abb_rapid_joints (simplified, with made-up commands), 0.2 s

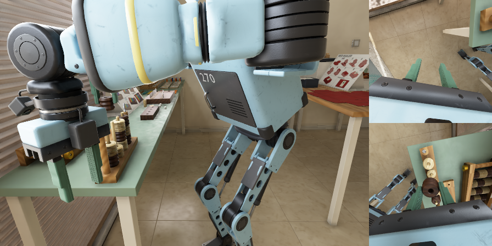R joints 122 7 -82 80 93 -99 11, 511 19 996, -1 -1 -100, 89 -46 0, 40. L joints 120 42 -95 77 -88 87 -22, 602 301 911, 0 1 -100, -84 -54 -1, 46. Torso joints 398. Base. Camera 580 646 1109, -43 -85 -32, -88 47 -5
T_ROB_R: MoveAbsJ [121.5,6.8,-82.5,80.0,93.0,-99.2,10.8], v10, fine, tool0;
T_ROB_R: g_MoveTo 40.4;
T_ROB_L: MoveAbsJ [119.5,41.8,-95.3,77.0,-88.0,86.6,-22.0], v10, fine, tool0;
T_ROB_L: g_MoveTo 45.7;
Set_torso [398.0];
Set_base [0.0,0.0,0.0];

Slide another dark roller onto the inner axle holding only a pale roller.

T_ROB_R: MoveAbsJ [119.8,8.5,-83.1,82.4,91.7,-98.1,11.3], v50, fine, tool0;
T_ROB_R: g_MoveTo 28.9;
T_ROB_L: MoveAbsJ [119.5,41.7,-95.3,76.9,-88.0,86.6,-22.0], v10, fine, tool0;
Set_base [0.0,-0.1,0.0];
